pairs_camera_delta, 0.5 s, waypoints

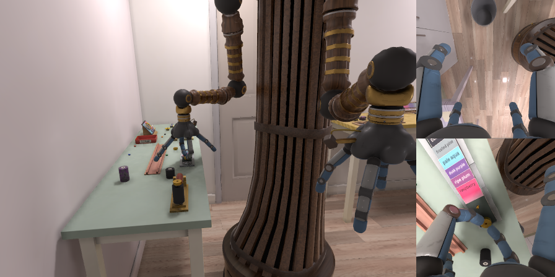R -103 90 1193, 4 96 27, 39 24 -89, 17, tips 0 -18 163, 145 0 158, 1 19 163, -145 0 158. L 365 138 553, 4 96 27, -74 -16 65, 195, tips 0 110 179, 110 0 179, 0 -110 179, -110 0 179. Base. Camera 445, -4 -96 -27

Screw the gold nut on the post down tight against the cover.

R: position x=+0 y=+1 z=+1 rotation rx=+2.4 ry=+54.2 rz=+15.4 grip=-15 thumb thumb_x=+0 thumb_y=+2 thumb_z=-2 index index_x=-14 index_y=+0 index_z=+10 middle middle_x=-1 middle_y=-3 middle_z=-3 ring ring_x=+14 ring_y=+0 ring_z=+11 | L: position x=+0 y=+0 z=+0 rotation rx=+0.0 ry=+0.0 rz=+0.0 | base forward=+0 left=+0 turn_left=+0.0
